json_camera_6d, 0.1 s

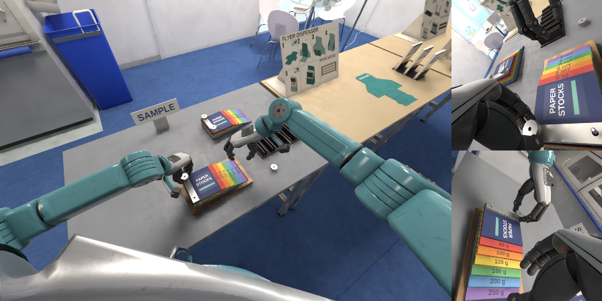R 51 22 639, 0 61 79, -100 -7 5, 39, tips 15 20 124, 21 74 126, 4 74 125. L -140 89 633, -1 61 80, -40 72 -56, 18, tips 15 -30 124, 21 -64 125, 4 -63 124. Base. Camera 637, 0 -61 -79
{"right": {"position": [0.051, 0.022, 0.639], "rotation": [-0.088, 0.789, -0.609, -0.996, -0.071, 0.052], "gripper": 0.039, "thumb": [0.015, 0.020, 0.124], "index": [0.021, 0.074, 0.126], "middle": [0.004, 0.074, 0.125]}, "left": {"position": [-0.140, 0.089, 0.633], "rotation": [0.915, 0.328, -0.236, -0.404, 0.725, -0.558], "gripper": 0.018, "thumb": [0.015, -0.030, 0.124], "index": [0.021, -0.064, 0.125], "middle": [0.004, -0.063, 0.124]}, "base": [0.000, 0.000, 0.000]}

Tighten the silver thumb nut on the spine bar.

{"right": {"position": [0.051, 0.022, 0.639], "rotation": [-0.088, 0.788, -0.609, -0.996, -0.071, 0.052], "gripper": 0.040, "thumb": [0.015, 0.020, 0.124], "index": [0.021, 0.074, 0.126], "middle": [0.004, 0.075, 0.126]}, "left": {"position": [-0.140, 0.090, 0.633], "rotation": [0.627, 0.619, -0.473, -0.779, 0.495, -0.386], "gripper": 0.003, "thumb": [0.017, -0.047, 0.119], "index": [0.020, -0.052, 0.121], "middle": [0.004, -0.057, 0.123]}, "base": [0.000, 0.000, 0.000]}
